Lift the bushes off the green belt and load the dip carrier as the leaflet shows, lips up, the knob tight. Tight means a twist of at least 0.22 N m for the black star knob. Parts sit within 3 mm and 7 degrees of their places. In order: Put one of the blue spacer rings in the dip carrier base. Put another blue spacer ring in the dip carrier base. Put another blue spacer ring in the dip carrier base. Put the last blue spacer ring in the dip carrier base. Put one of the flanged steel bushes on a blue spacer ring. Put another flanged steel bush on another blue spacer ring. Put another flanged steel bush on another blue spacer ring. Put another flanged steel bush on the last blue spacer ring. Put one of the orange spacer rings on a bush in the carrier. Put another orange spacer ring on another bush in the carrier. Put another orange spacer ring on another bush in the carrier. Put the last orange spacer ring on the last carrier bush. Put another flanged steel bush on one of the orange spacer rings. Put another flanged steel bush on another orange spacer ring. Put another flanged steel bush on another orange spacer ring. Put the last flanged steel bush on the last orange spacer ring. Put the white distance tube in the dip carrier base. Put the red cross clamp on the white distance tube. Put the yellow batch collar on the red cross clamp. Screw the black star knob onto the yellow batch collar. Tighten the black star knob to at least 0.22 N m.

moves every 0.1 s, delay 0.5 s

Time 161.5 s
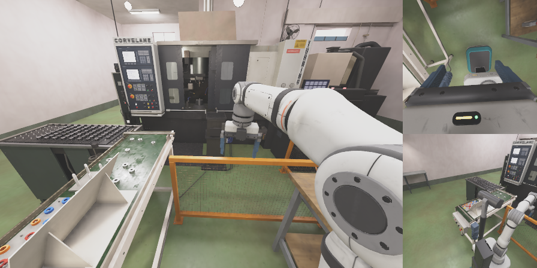C525 R534577364500600501597500477110e542527271 E513525

hold
E507501
E525505
E552511
E583517
E613523
E639528
E658532
E671535
E676536
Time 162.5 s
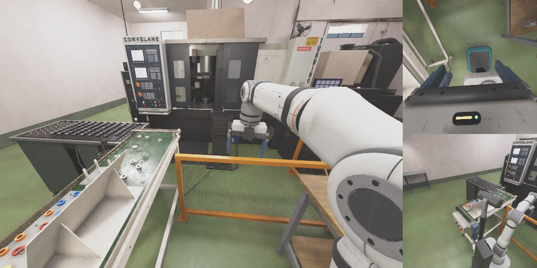C526 R549576359500600501594500466110e546527266 E520526

E673536
E662533
E644529
E619524
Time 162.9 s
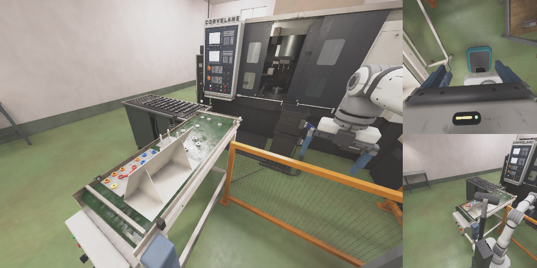C533 R610574312500600501562500421110e558525236 E552533

E589518
E556512
hold
hold
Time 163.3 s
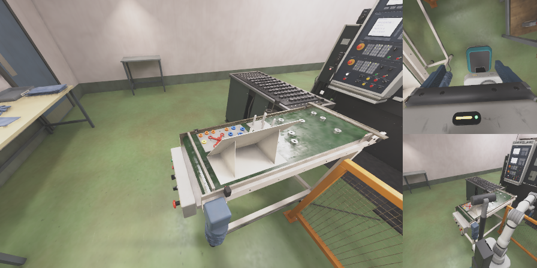C541 R637571221500600500496500400110e548522196 E592541

hold
hold
hold
hold
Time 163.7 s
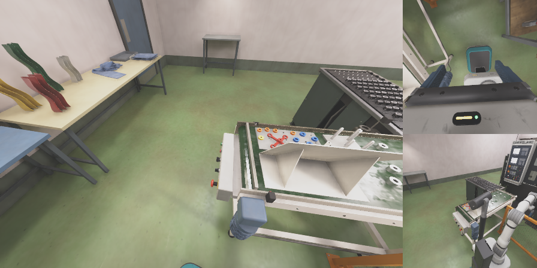C545 R625570172501600500460500408110e532520181 E613546

hold
B499500499
B496500497
B493500494
B490500490
B487500485
B483500480
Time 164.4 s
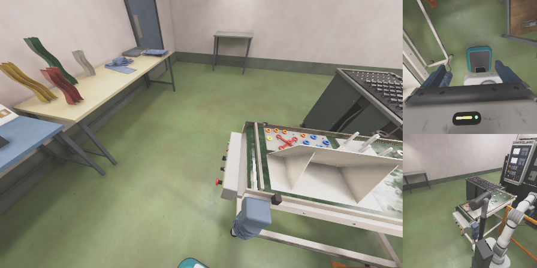C546 R623570169501600500458500409110e531520181 E615546

B480500476
B477500472
R500500499 B474500468
B470500464
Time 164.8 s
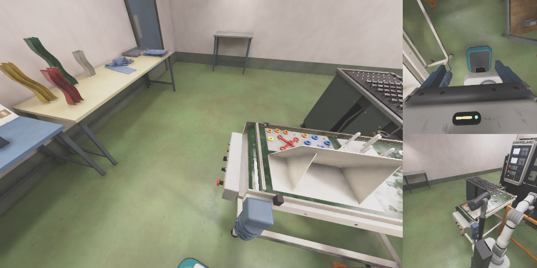C546 R623570169501600500458500409110e530520181 E615546

B467500460
B465500456
B462501451
B459501447
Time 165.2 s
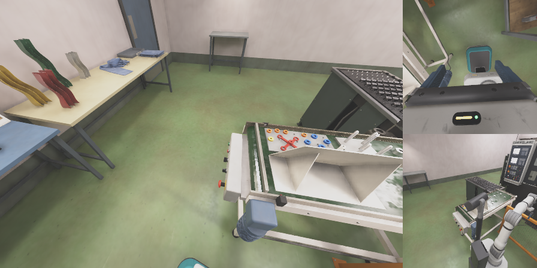C546 R623570169501600500458500409110e530520181 E615546

B456502443
B454502440
B452503436
R500500499 B449504434
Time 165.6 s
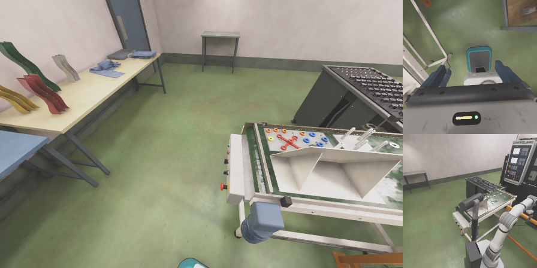C546 R623570169501600500458500409110e529520181 E615546

B447504431
B445505429
B443505428
B442506428
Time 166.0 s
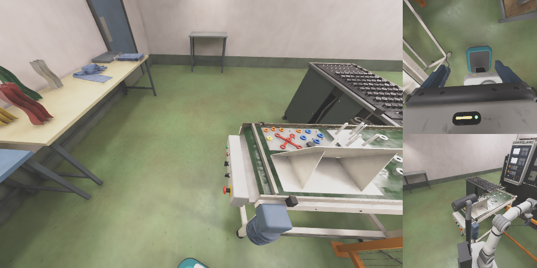C546 R623570169501600500458500409110e529520181 E615546

B440506427
B438507426
B437508425
B437507426
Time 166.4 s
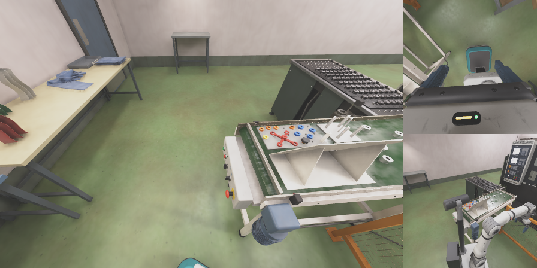C546 R623570169501600500458500409110e528520181 E615546

B436508425
B434510425
B434508429
B434507431
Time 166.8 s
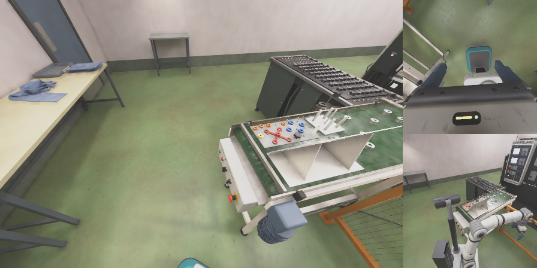C546 R623570169501600500458500409110e528520181 E615546

B433508432
B433509434
B434506438
B435507440
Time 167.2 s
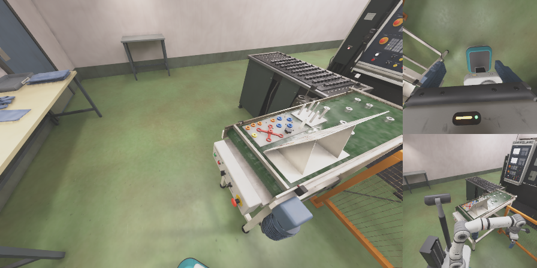C546 R623569169501600500458500409110e528520181 E615546

B433508442
B435506443
R500500500 B437505446
R501501498 B437506446
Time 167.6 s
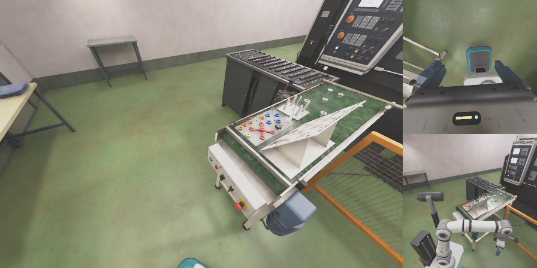C546 R623569169501600500458500409110e529520180 E615546

B437506447
B439504450
B441504449
B442505450
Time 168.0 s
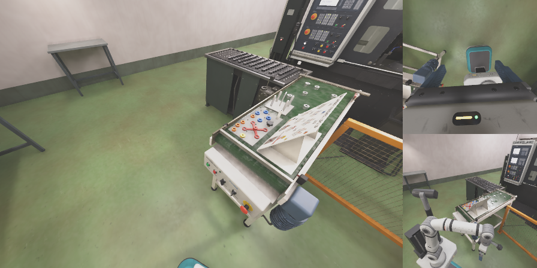C546 R623570169501600500458500409110e528520181 E615546

B444505453
B446504456
B448504456
B449505457
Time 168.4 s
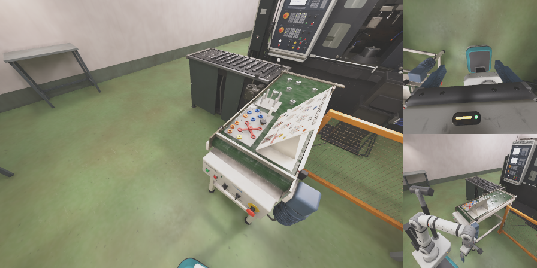C546 R623570169501600500458500409110e528520181 E615546

B453503460
B455503460
B456504462
B458504465
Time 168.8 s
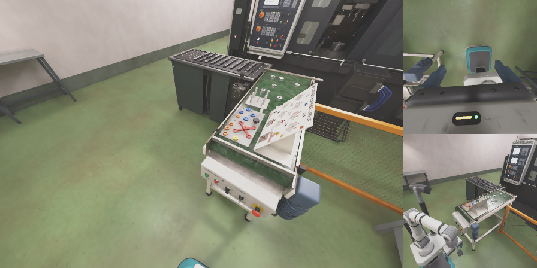C545 R623570169501600500458501409110e528520182 E615546

B461503468
B464503472
B468503476
R500500502 B471502478
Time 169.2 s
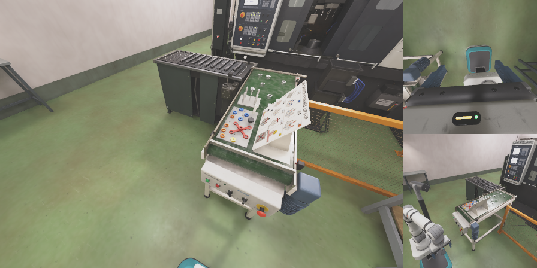C546 R623570169501600500458501409110e529520182 E615546

B473502480
B476502481
B479502483
R501500500 B482502484
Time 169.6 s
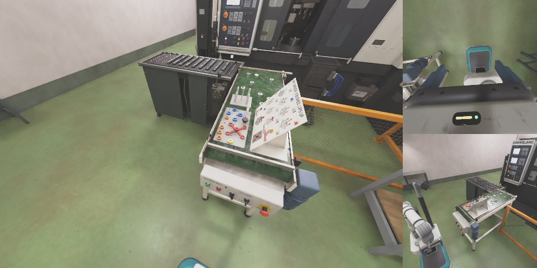C546 R623570169501600500458501409110e530520181 E615546

B485502486
B489502489
B492502491
B495502493
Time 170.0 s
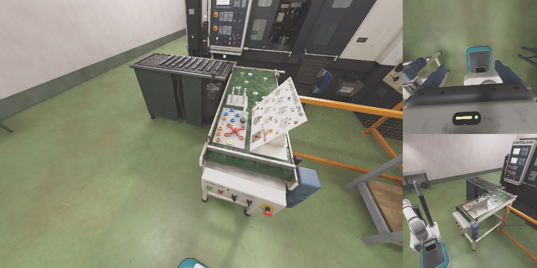C546 R623570169501600500458500409110e530520181 E615546

hold
B497502495
B495502493
B492502491
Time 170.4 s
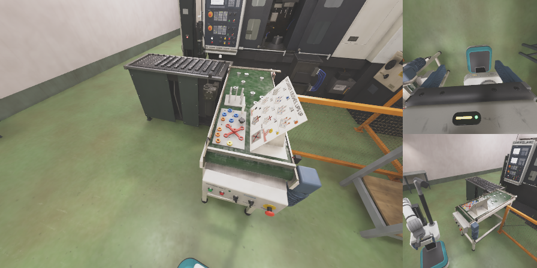C546 R623570169501600500458500409110e531520181 E615546

B489501489
B486501488
B483501485
B479501482
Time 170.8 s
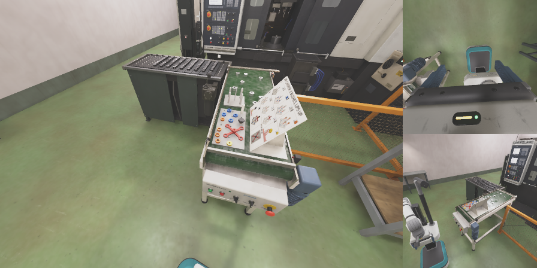C546 R623570169500600500458500409110e530520181 E615546

B476500480
B473500478
B471500474
B468500470
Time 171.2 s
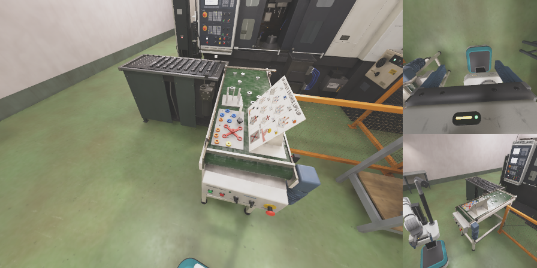C546 R623570169501600500458500409110e530520181 E615546

B465500468
B462499465
B460499460
B457500453
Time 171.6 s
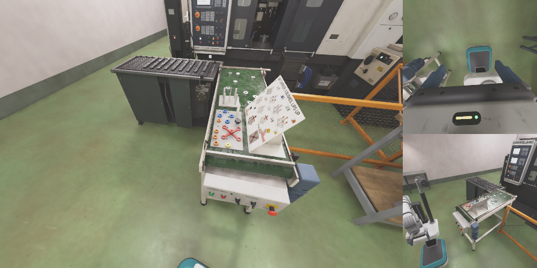C546 R623570169501600500458500409110e530520181 E615546

R500500499 B455500447
B452501444
B450501440
B448502435
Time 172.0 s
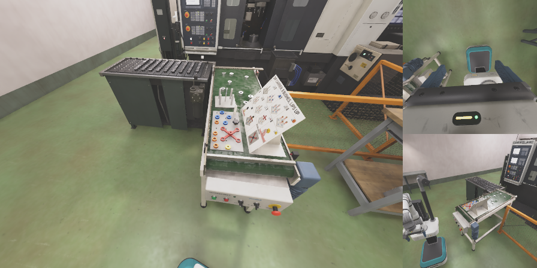C546 R623570169501600500458500409110e529520181 E615546

B446502432
B444503429
R499500500 B443504426
B441505423
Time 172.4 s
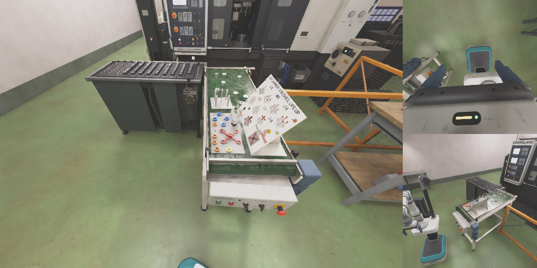C546 R623570169501600500458500409110e529520181 E615546

B440506421
B438506422
B437506424
B436507423
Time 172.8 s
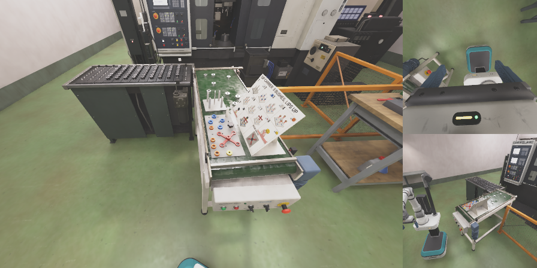C546 R623570169501600500458500409110e528520181 E615546

B435508420
B434508421
B433509422
B433509426
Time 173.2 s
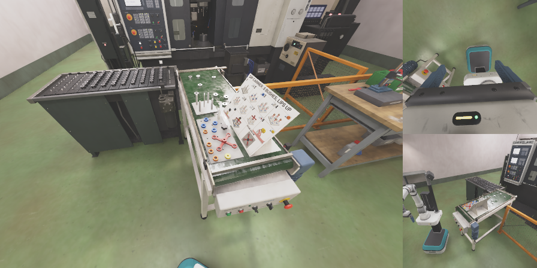C546 R623570169501600500458500409110e528520181 E615546

B434508429
R501500499 B434509429
B433510432
B435507438
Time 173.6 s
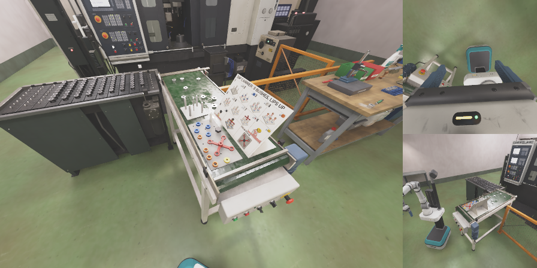C546 R623570169501600500458501409110e528520182 E615546

B435507438
B434509440
B435507444
B438504450
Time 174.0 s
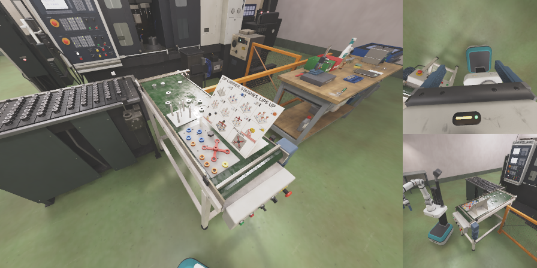C546 R623570169500600500458501409110e528520182 E615546

R503502495 B437505447
B437506447
B440503451
B442503448
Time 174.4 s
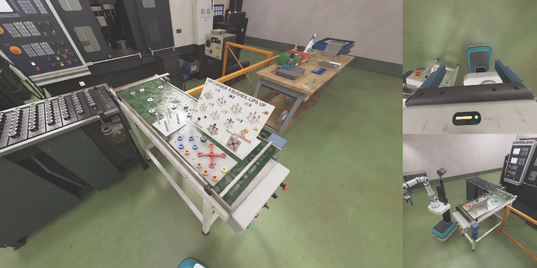C546 R623569169501600500458500409110e529520180 E615546

B444504448
B446504451
B448503454
B448503455
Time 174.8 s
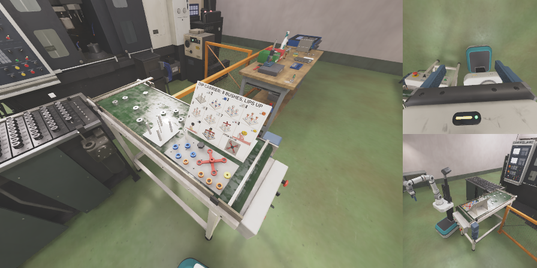C546 R623569169501600500458500409110e529520180 E615546

R500500501 B450504456
B453502458
B456502458
B457504460
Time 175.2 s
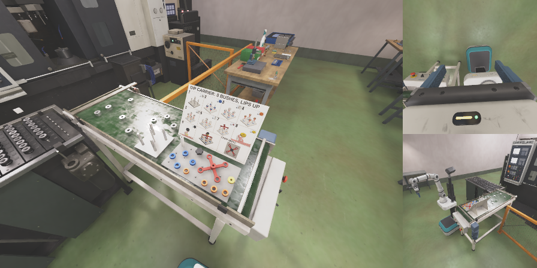C546 R623569169501600500458500409110e529520181 E615546

B460503464
B463502469
B465502470
B467503474
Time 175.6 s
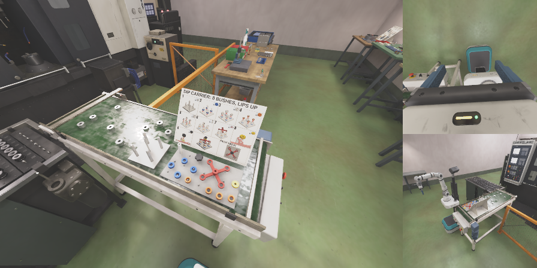C546 R623570169501600500458500409110e529520181 E615546

B470502477
B473502478
B476502481
R500500502 B480502483
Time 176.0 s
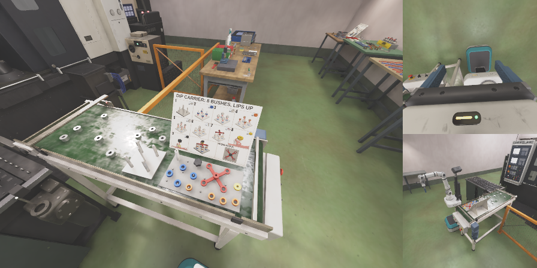C546 R623570169501600500458501409110e529520182 E615546

B483502485
B485502486
B488502489
B492501491
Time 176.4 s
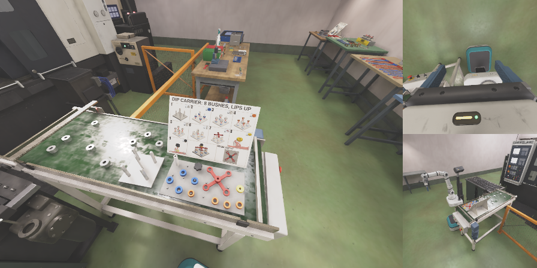C546 R623570169501600500458501409110e530520181 E615546

B495502494
R501500500
hold
hold
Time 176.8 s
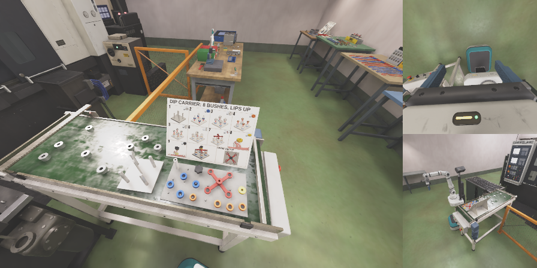C546 R623570169501600500458500409110e531520181 E615546

hold
B500500501
B497500504
B492500509
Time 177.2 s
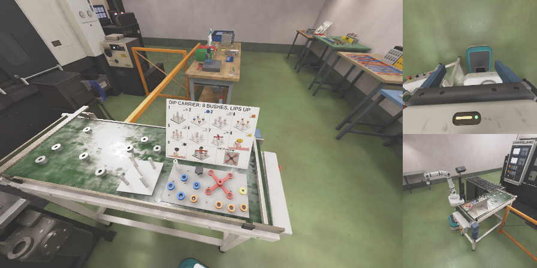C546 R623570169501600500458500409110e531520181 E615546

B487500518
B482499529
B477499542
R499500502 B471498552
B467498562
